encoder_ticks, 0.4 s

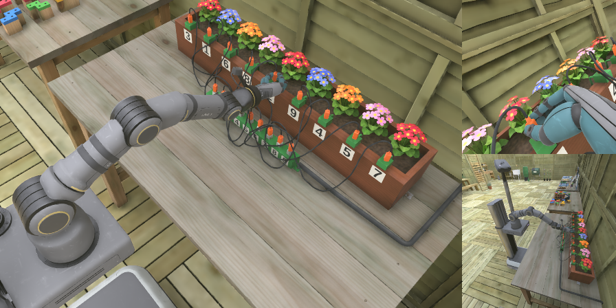R joints 6 60 9 67 7 -25 67, 785 22 181, 79 56 -25, 59 -81 1, 8, tips 14 28 104, 17 48 106, 4 49 105. Torso joints 564. Base. Camera 56 -599 1035, 40 45 -79, 75 -66 0
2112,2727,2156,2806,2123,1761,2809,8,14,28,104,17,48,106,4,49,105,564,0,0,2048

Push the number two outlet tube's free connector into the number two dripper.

2092,2746,2133,2803,2129,1713,2779,0,17,57,90,16,27,96,4,41,101,564,0,0,2048
